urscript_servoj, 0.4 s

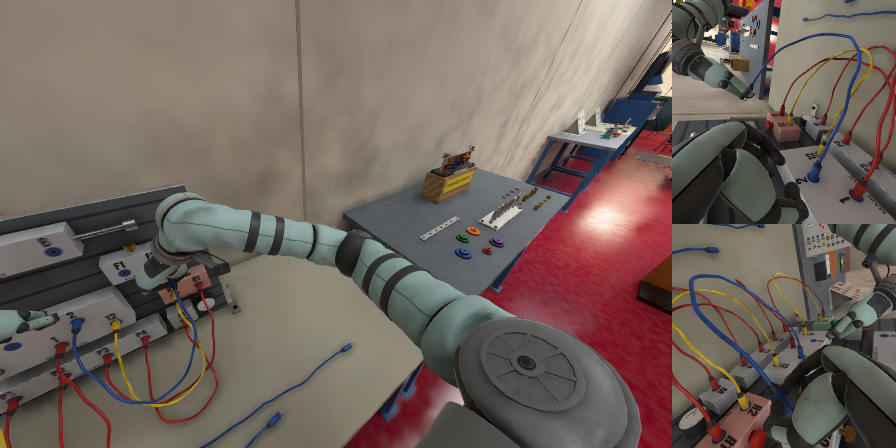R joints 71 30 -46 94 85 -89 -10, 545 7 264, 53 -15 -83, 0 98 -18, 2, tips 15 28 91, 15 48 92, 6 38 52. L joints 44 32 0 99 97 -109 -37, 562 209 262, 57 3 -82, 0 100 4, 13, tips 14 -22 90, 14 -57 92, 5 -37 62. Torso joints 291. Base. Head -38 31. Camera 106 -55 638, 64 -52 -57, -61 -79 5
servoj([1.2468, 0.5156, -0.7956, 1.6379, 1.4848, -1.5517, -0.1660]) # right
rq_move(247) # right
set_thumb([0.015, 0.028, 0.091]) # right
set_index([0.015, 0.048, 0.092]) # right
set_middle([0.006, 0.038, 0.052]) # right
servoj([0.7607, 0.5556, -0.0063, 1.7276, 1.7002, -1.9080, -0.6372]) # left
rq_move(215) # left
set_thumb([0.014, -0.022, 0.090]) # left
set_index([0.014, -0.057, 0.092]) # left
set_middle([0.005, -0.037, 0.062]) # left
set_torso([0.291])
set_base([0.000, 0.000, 0.0000])
set_head([-0.6564, 0.5413])

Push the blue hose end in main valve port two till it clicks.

servoj([1.3861, 0.3377, -0.8143, 1.3075, 1.5933, -1.5718, -0.1783]) # right
rq_move(255) # right
set_thumb([0.015, 0.041, 0.084]) # right
set_index([0.017, 0.036, 0.084]) # right
set_middle([0.005, 0.038, 0.052]) # right
servoj([0.8489, 0.7374, -0.0108, 1.7454, 1.9078, -2.0639, -0.5050]) # left
set_index([0.015, -0.057, 0.091]) # left
set_base([0.000, 0.000, -0.0002])
